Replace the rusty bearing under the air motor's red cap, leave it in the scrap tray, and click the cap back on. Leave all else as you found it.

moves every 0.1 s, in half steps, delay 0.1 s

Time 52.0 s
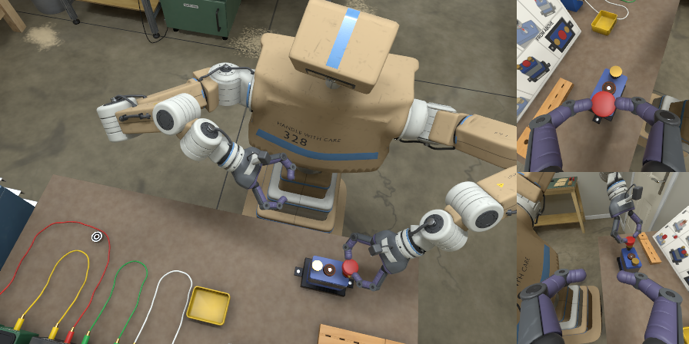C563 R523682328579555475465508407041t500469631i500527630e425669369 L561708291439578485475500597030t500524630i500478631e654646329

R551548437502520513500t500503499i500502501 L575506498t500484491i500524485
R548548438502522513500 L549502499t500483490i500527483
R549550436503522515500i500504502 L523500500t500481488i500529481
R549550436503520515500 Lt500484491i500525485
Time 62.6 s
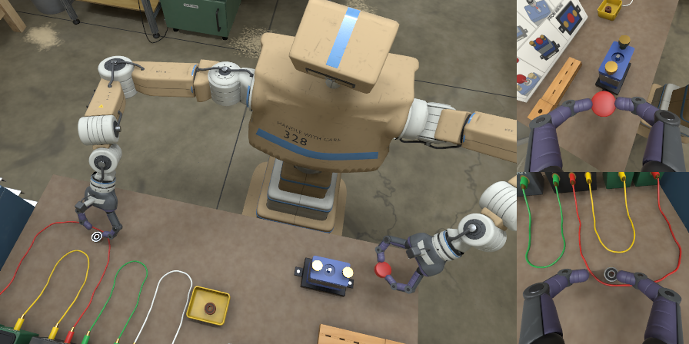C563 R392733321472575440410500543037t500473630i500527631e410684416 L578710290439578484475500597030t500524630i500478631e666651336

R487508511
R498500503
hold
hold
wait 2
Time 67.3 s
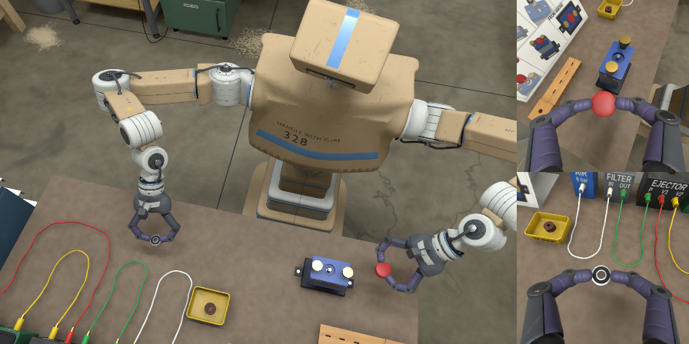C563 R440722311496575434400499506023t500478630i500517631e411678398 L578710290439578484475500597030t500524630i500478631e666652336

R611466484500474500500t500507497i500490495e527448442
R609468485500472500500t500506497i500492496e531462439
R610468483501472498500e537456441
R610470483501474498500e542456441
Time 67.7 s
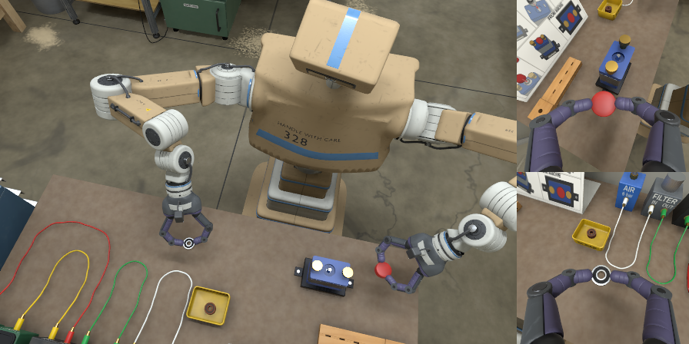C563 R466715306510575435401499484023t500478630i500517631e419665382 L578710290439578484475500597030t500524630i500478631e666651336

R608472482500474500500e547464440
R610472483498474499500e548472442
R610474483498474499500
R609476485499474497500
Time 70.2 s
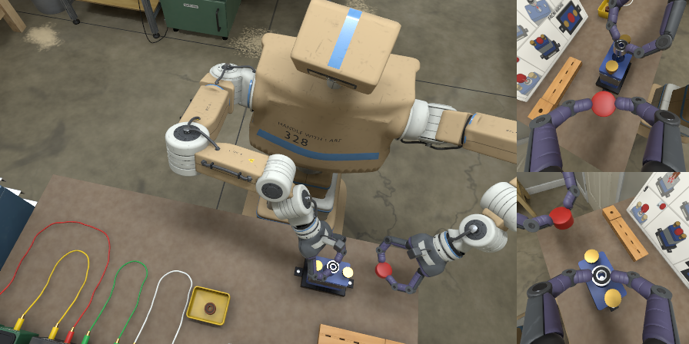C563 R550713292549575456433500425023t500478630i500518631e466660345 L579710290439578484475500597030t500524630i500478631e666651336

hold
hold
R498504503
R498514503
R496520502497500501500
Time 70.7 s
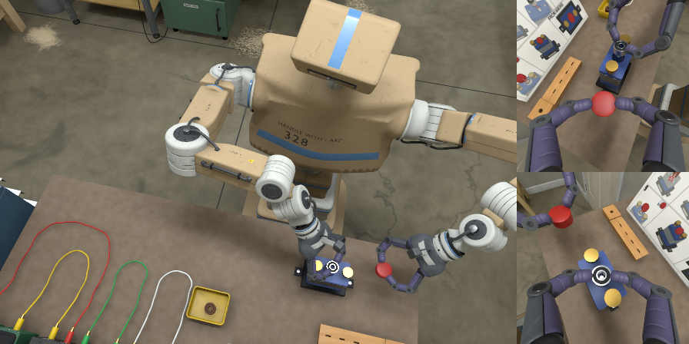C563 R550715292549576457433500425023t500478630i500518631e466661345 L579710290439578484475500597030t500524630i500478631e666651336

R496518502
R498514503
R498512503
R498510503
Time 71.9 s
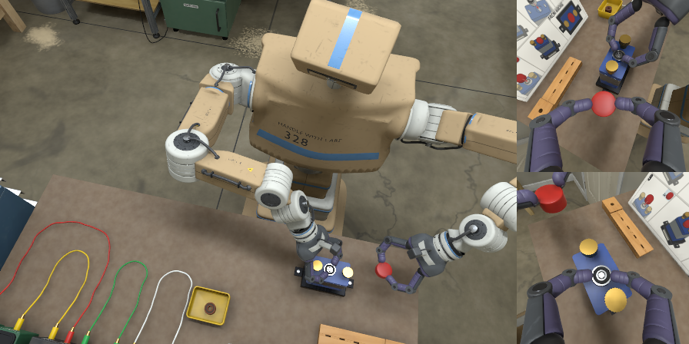C563 R550721292549575456433499425023t500478630i500518631e465664344 L579710290439578484475500597030t500524630i500478631e666651336

Rt500503499i500495498
R498496503t500499500i500501500
R498488503t500497500i500503500
R498474503t500495500i500505500
R493462508t500495500i500509500 L491492504
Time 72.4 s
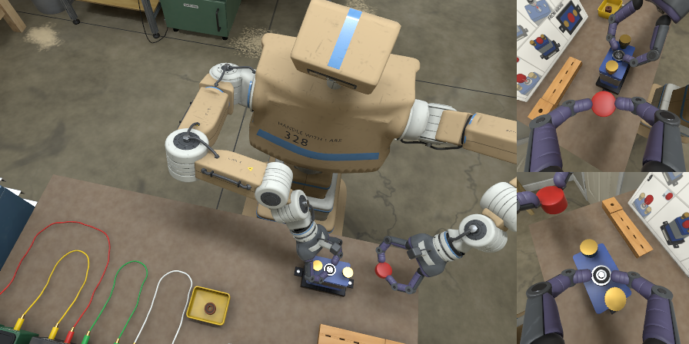C563 R550720292549575456433499425026t500476630i500519631e465664344 L579710290439578484475500597030t500524630i500478631e666651336

R486454515 L479486504
R469448528t500499500e471466522 L458484505
R451446543501500498500 L438488507
R438450554 L419492508
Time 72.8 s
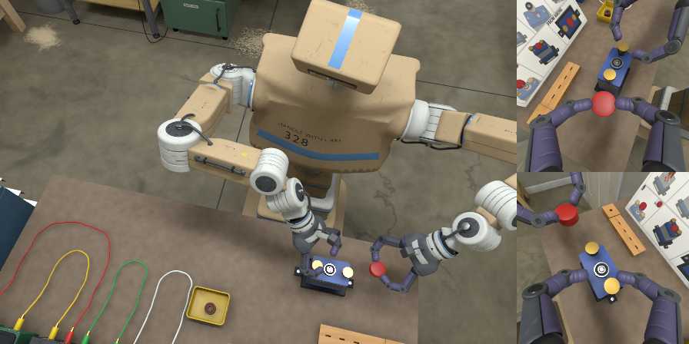C563 R544710297549575455433499426038t500473630i500527631e459657349 L571708290439578484475500597030t500524630i500478631e661648333

R432452560 L409498509
R436460557 L413504509t500488494i500518491
R442464554 L422510507t500486493i500521489e435498464
R456474544 L441514505t500485491i500523487
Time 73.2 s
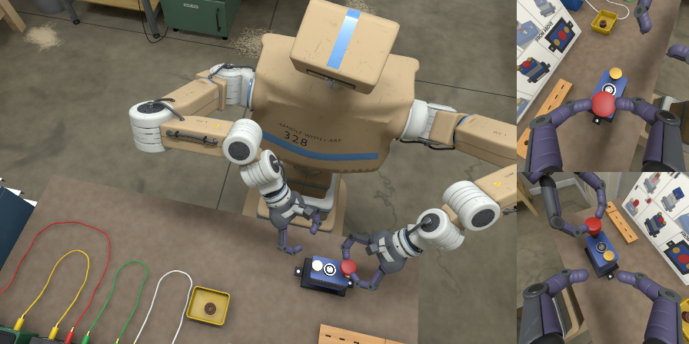C563 R531701308549574455433500426038t500473630i500527631e446653358 L553709292440578484475500597030t500524630i500478631e646644326

R470482531 L465516505t500483490i500526484
R483488518 L485512505t500482489i500527483
R492494509502498501500 Lt500486492i500522488
L501498503t500489494i500517492
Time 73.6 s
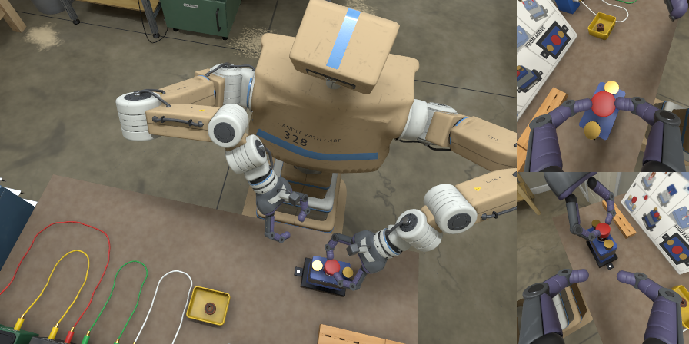C563 R526699312550575456434500425038t500473630i500527631e441652362 L548712292439578484475500597030t500524630i500478631e642645324

R502498501502500501500 Lt500491495i500514493
hold
hold
hold
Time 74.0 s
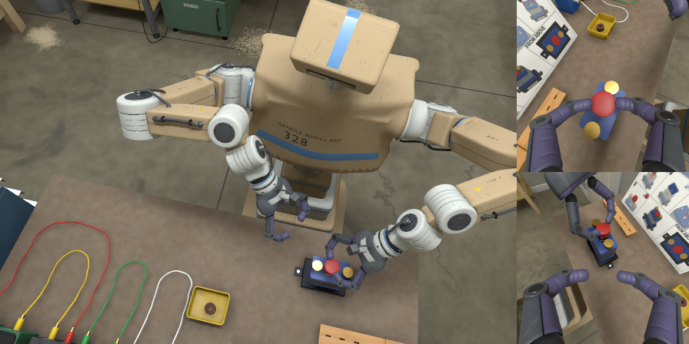C563 R526699312549575457434500425038t500473630i500527631e442652361 L548712292439578484475500597030t500524630i500478631e642645324

hold
R502498504 L502498501
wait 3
L501506503
L501514503
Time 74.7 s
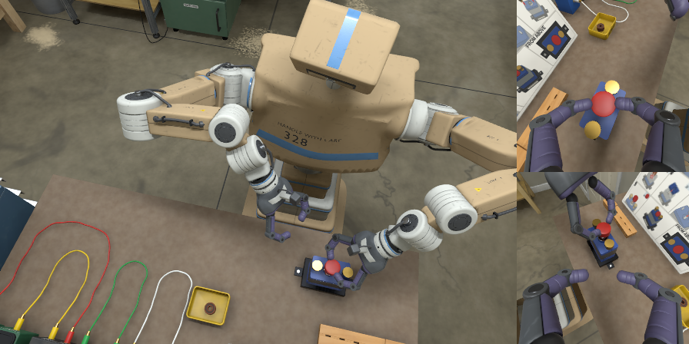C563 R527699312549575457434500425038t500473630i500527631e442652361 L548712292439578484475500597030t500524630i500478631e642645324

L501520503
L501518503
L499516502
L499514502
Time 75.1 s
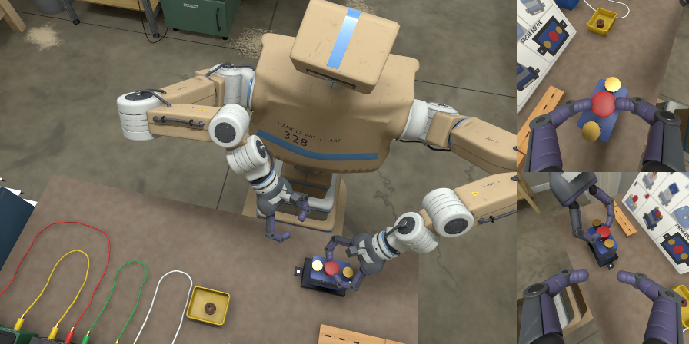C563 R527699312549575457434500425038t500473630i500527631e442652361 L548716292439578484475500597030t500524630i500478631e642647322

L501512503
L501510503
L501510503
L501510503
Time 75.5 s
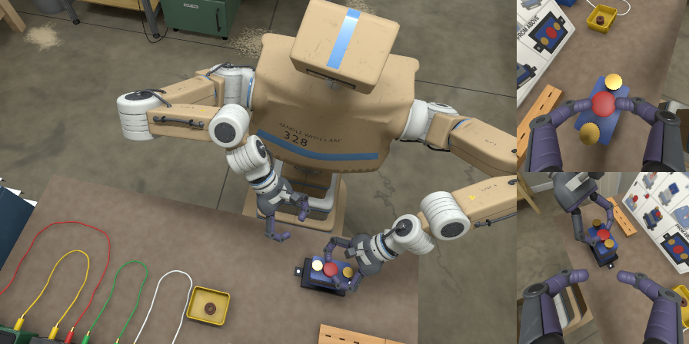C563 R527699312549575457434500425038t500473630i500527631e442652361 L548719292439578484475500597030t500524630i500478631e642648321

L501512503t500489494i500517492
L501514503t500487493i500520490
L502512501t500485493i500522489
Lt500483492i500525487
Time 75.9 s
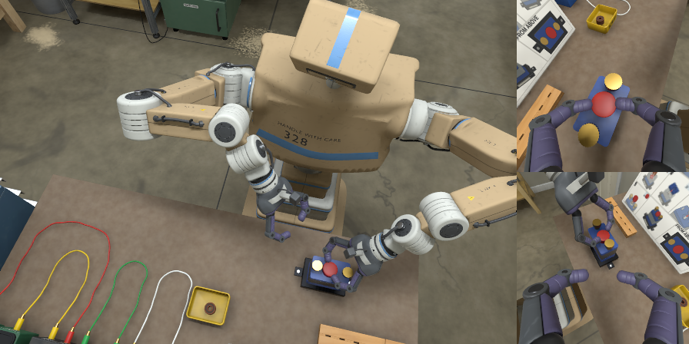C563 R527699312549575457434500425038t500473630i500527631e442652361 L548720292439577484475501597030t500525629i500478630e642648321

L502508501t500481490i500527484
L501502503i500528483
L501498503t500480489
L501494503
L501492503
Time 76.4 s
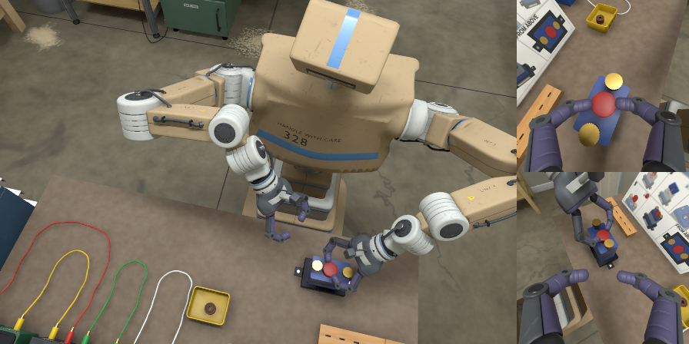C563 R527699312549575457434500425038t500473630i500527631e442652361 L548719292439578484475500597030t500525630i500478630e642648321

Lt500482490i500526485
Lt500481489i500527484
Lt500480488i500528482
Lt500485492i500523488
L501496503t500495498i500508497
L501494503t500501500i500499500
L501484503t500503500i500497500
L502470504t500506500i500494500
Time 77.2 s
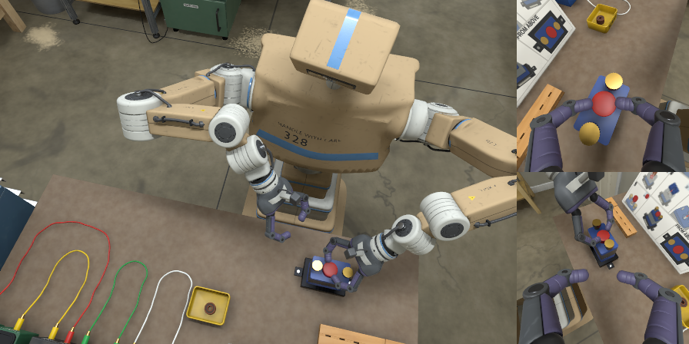C563 R527699312549575457434500425038t500473630i500527631e442652361 L548719292439578484475500597030t500525631i500479631e642648322

L515458506t500508500i500490500e516490512
L532448509t500505499i500493499
L551440516t500502499
L565438520
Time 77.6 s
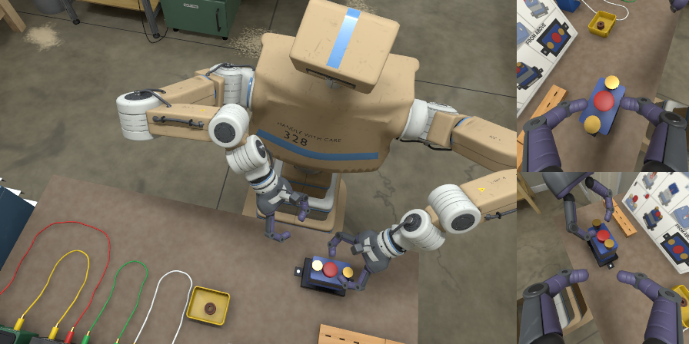C563 R527699312549575457434500425038t500473630i500527631e442652361 L553710293439577484475501597046t500532630i500470631e649644327

L568444519
L562456518503500499500
L546468513
L529480510
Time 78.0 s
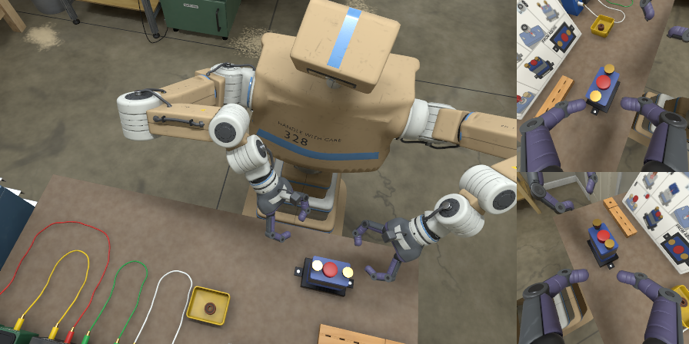C563 R527699312549575457434500425038t500473630i500527631e442652361 L566699296438577484475500597047t500532630i500469630e660643336

L515490506
hold
hold
hold
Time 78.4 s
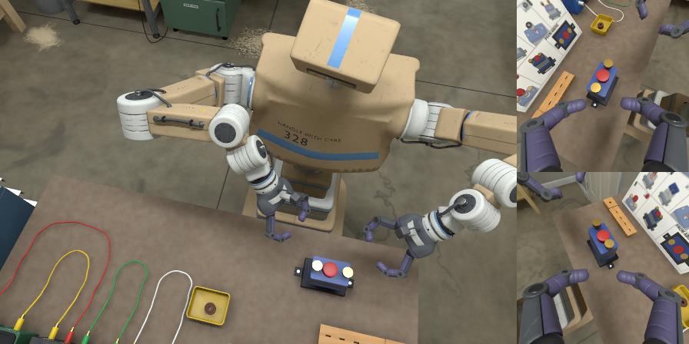C563 R527699312549575457434500425038t500473630i500527631e442652361 L569698297439578485475500597047t500532630i500469630e661643337

hold
hold
hold
hold
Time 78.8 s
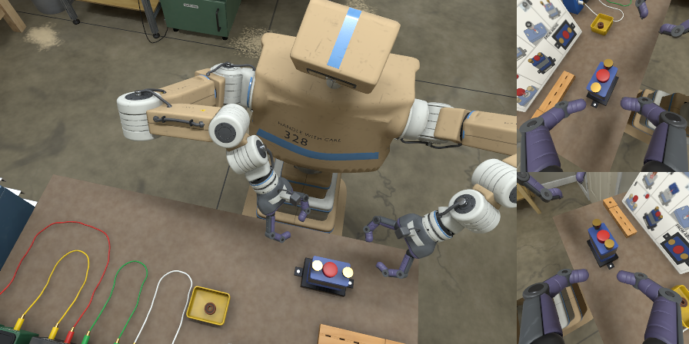C563 R527699312549575457434500425038t500473630i500527631e442652361 L569698297439578485475500597047t500532630i500469630e661643337

hold
hold
hold
hold
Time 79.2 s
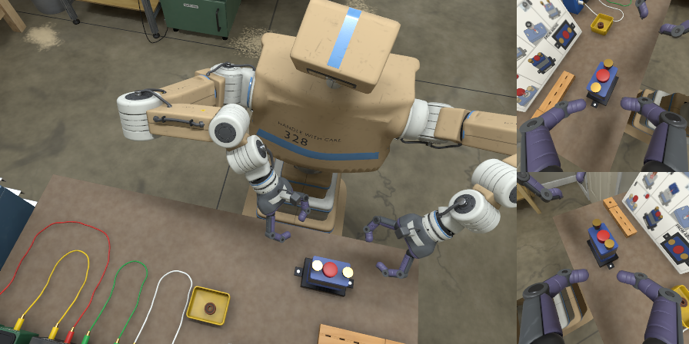C563 R527699312549575457434500425038t500473630i500527631e442652361 L569698297439578485475500597047t500532630i500469630e661643337

done
